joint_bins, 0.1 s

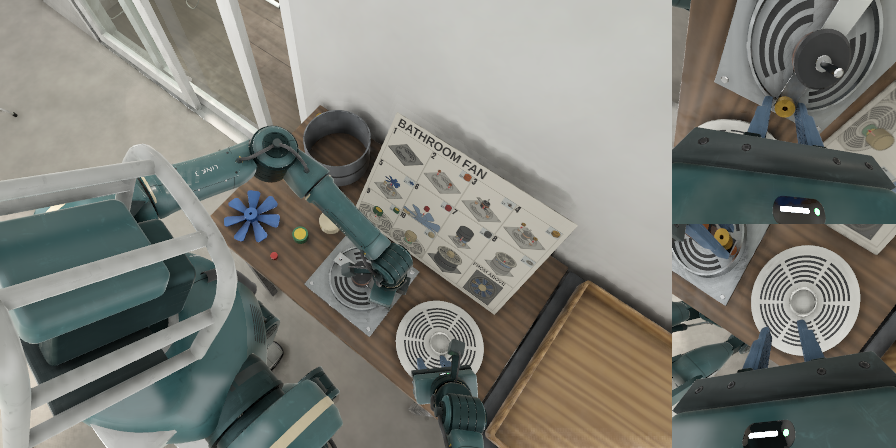R joints -14 87 -19 127 -107 39 -14, 333 -293 85, 28 37 -88, 79 -62 0, 37. L joints 77 -8 -109 75 -99 71 -158, 382 -113 44, 0 0 -100, 90 44 0, 32. Torso joints 454. Base. Camera 155 -243 1051, 24 30 -92, 73 -68 -4

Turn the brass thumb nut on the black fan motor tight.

128 128 128 128 128 128 128 85 127 128 129 128 126 129 164 75 128 128 128 128
